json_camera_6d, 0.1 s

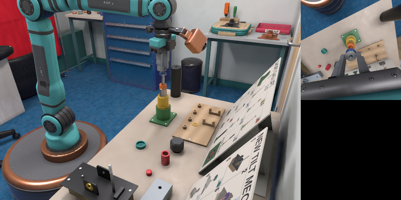R 50 -133 953, 2 87 50, 63 -40 67, 29. Camera 606, -3 -87 -50
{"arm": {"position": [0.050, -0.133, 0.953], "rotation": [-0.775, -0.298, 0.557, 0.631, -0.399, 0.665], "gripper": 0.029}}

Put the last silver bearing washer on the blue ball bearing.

{"arm": {"position": [0.050, -0.124, 0.957], "rotation": [-0.775, -0.297, 0.558, 0.631, -0.399, 0.665], "gripper": 0.019}}
